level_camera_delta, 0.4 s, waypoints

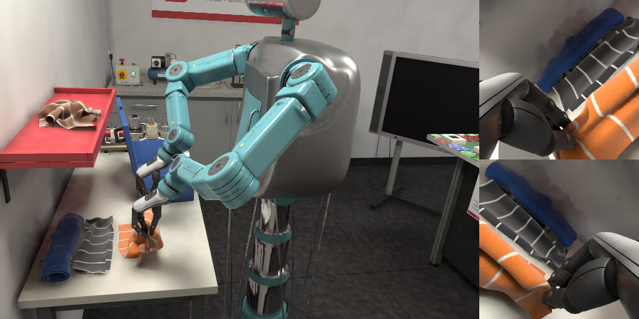R -263 647 1244, 0 100 0, -98 0 -18, 0, tips 16 39 125, 22 53 126, 3 49 125. L -222 647 1027, 1 100 0, 98 -1 18, 0, tips 15 -37 125, 22 -52 126, 4 -53 126. Base. Camera 768, 2 37 93, 100 -6 0

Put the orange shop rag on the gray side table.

R547521509504499478500t502529487i497479491m501493496 L546521509504500477499t504470487i496520491m501511494
